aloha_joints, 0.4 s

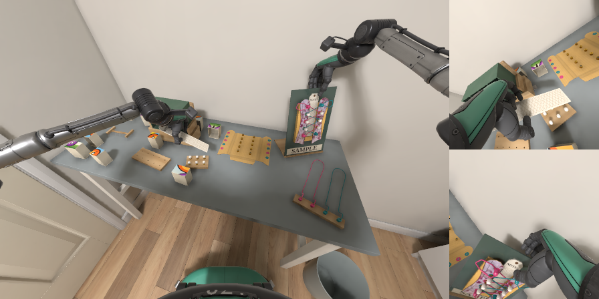R joints 97 39 -79 45 81 -63 1, 706 -363 275, 0 -2 -100, 100 8 -1, 44, tips 14 15 124, 21 75 124, 4 71 125, -12 71 122, -28 74 110. L joints 77 51 -77 105 51 -66 51, 558 161 152, 0 0 -100, -99 12 0, 23, tips 16 -20 107, 17 -72 108, 6 -45 63, -10 -43 55, -22 -42 50. Torso joints 282. Base. Head 0 41. Camera 121 0 538, 69 0 -72, 0 -100 0
[1.337, 0.892, -1.346, 1.829, 0.885, -1.153, 0.888, 0.24, 0.016, -0.020, 0.107, 0.017, -0.072, 0.108, 0.006, -0.045, 0.063, -0.010, -0.043, 0.055, -0.022, -0.042, 0.050, 1.693, 0.685, -1.375, 0.787, 1.410, -1.105, 0.012, 0.45, 0.014, 0.015, 0.124, 0.021, 0.075, 0.124, 0.004, 0.071, 0.125, -0.012, 0.071, 0.122, -0.028, 0.074, 0.110, 0.282, 0.000, 0.000, 0.000, 0.000, 0.720]

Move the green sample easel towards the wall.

[1.337, 0.888, -1.346, 1.824, 0.886, -1.152, 0.886, 0.08, 0.017, -0.027, 0.105, 0.018, -0.064, 0.106, 0.006, -0.045, 0.063, -0.010, -0.044, 0.055, -0.022, -0.041, 0.051, 1.695, 0.677, -1.373, 0.769, 1.412, -1.105, 0.001, 0.51, 0.015, 0.015, 0.125, 0.021, 0.078, 0.125, 0.004, 0.079, 0.126, -0.013, 0.083, 0.122, -0.028, 0.080, 0.109, 0.282, 0.000, 0.000, 0.000, -0.001, 0.719]
